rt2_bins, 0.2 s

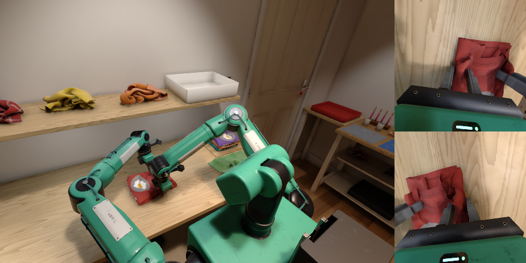R 519 65 19, 27 -14 -95, -96 -5 -26, 28. L 650 65 20, -28 -14 -95, -96 3 28, 28. Base. Camera -118 346 757, 70 -51 -51, -55 -83 7

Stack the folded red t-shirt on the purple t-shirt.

0 130 128 127 129 128 128 213 126 128 127 128 129 128 213 128 128 128
